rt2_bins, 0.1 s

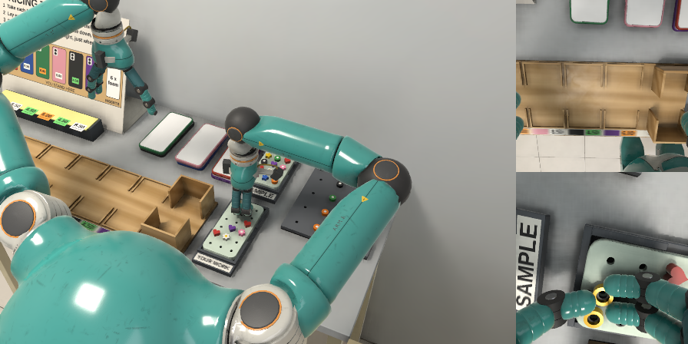R 448 -15 25, 0 -1 -100, -96 -29 0, 6, tips 0 -13 129, 12 9 131, -12 10 131. L 427 266 246, 0 0 -100, 0 -100 0, 126, tips 0 75 145, 12 -74 147, -12 -74 147. Base. Camera -287 -416 928, 65 33 -69, 45 -89 0

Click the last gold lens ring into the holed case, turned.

0 128 128 127 128 128 128 247 128 126 129 128 130 129 128 130 130 128 128 128 128 128 128 0 128 128 128 128 128 128 128 128 128 128 128 128
